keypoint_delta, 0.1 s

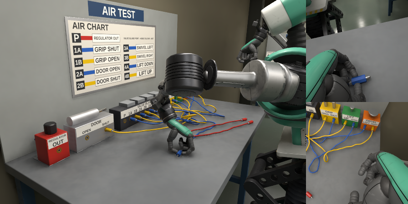R 526 121 1262, -7 90 -44, -65 29 70, 20, tips 16 22 106, 17 72 108, 6 43 74, -10 40 66, -22 40 59. L 98 408 736, -13 93 -34, -95 -1 32, 3, tips 17 -33 106, 18 -58 107, 6 -44 74, -10 -40 66, -21 -39 59. Base. Camera 404, 0 27 96, 100 0 0

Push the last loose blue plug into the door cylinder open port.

R500500500503498497497501503t500499500i500500500m500500500r500500500l500500500 L500487500504501499495501502t503480489i504518488m501500497r500500497l501500497 B500500500
